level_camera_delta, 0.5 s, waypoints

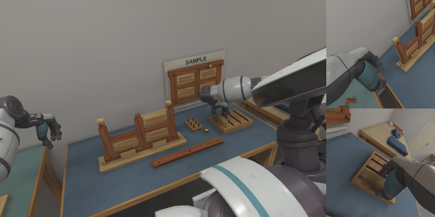R 330 736 1091, 1 100 0, 94 -1 34, 34, tips 21 30 153, 34 85 154, 9 85 155. L -515 475 619, 0 100 0, 8 0 -100, 34, tips 21 -31 153, 33 -85 155, 9 -85 155. Base. Camera 1610, -4 50 87, 100 9 0

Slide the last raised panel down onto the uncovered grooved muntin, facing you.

R500500500500500500485t500508500i500493500m500491500 L500500500500500500499t500500500i501499500m500500500 B500500500
